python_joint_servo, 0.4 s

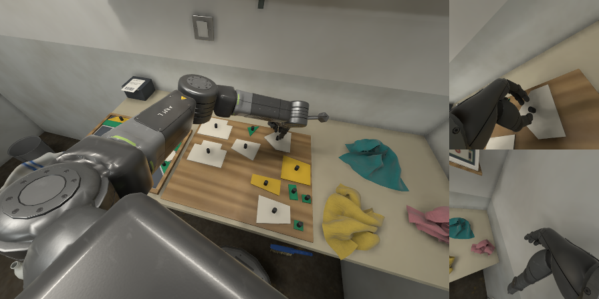R joints 159 58 -104 75 -94 115 -145, 350 -466 622, 0 0 -100, 87 -50 0, 96, tips 15 -12 123, 21 106 124, 4 106 125, -13 107 122, -28 104 102. L joints 79 17 -100 68 46 -74 96, 613 124 51, 0 0 -100, -85 -53 0, 25, tips 15 -27 124, 24 -67 126, 7 -67 125, -10 -40 66, -22 -39 60. Torso joints 366. Base. Head 33 52. Camera 57 39 601, 51 34 -79, 55 -84 0
right.servo_j([2.782, 1.012, -1.811, 1.314, -1.648, 2.011, -2.530])
right.gripper.move(0.096)
right.move_thumb(0.015, -0.012, 0.123)
right.move_index(0.021, 0.106, 0.124)
right.move_middle(0.004, 0.106, 0.125)
right.move_ring(-0.013, 0.107, 0.122)
right.move_little(-0.028, 0.104, 0.102)
left.servo_j([1.383, 0.299, -1.749, 1.188, 0.809, -1.291, 1.673])
left.gripper.move(0.025)
left.move_thumb(0.015, -0.027, 0.124)
left.move_index(0.024, -0.067, 0.126)
left.move_middle(0.007, -0.067, 0.125)
left.move_ring(-0.010, -0.040, 0.066)
left.move_little(-0.022, -0.039, 0.060)
torso.move(0.366)
base.move(0.000, 0.000, 0.000)
head.move(0.577, 0.908)

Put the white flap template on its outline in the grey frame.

left.servo_j([1.342, 0.277, -1.754, 1.144, 0.781, -1.259, 1.682])
left.gripper.move(0.010)
left.move_thumb(0.015, -0.034, 0.124)
left.move_index(0.024, -0.056, 0.126)
left.move_middle(0.007, -0.058, 0.125)
left.move_little(-0.021, -0.039, 0.059)
